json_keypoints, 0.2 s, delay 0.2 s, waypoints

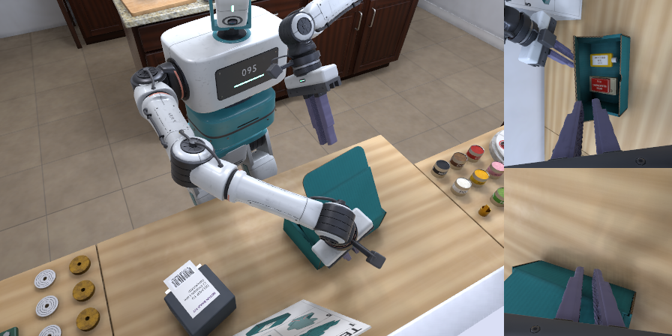R 621 -35 70, 0 42 -91, -1 -91 -42, 15. L 427 33 264, 57 -1 -82, -82 -10 -57, 15. Base. Camera 802 -448 826, -54 37 -75, 58 82 -1
{"right": {"points": [620.9, -85.1, 178.9, 621.5, -18.7, 77.5, 621.0, -50.4, 62.8]}, "left": {"points": [358.3, 34.5, 362.4, 412.8, 31.5, 254.1, 441.3, 35.0, 274.0]}, "base": [0.0, 0.0, 0.000]}

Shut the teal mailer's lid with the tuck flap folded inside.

{"right": {"points": [617.6, -59.2, 164.8, 618.8, 6.8, 63.1, 618.3, -25.0, 48.5]}, "left": {"points": [364.6, 20.1, 356.3, 419.3, 18.1, 248.1, 447.9, 17.7, 268.2]}, "base": [0.0, -0.2, -0.001]}
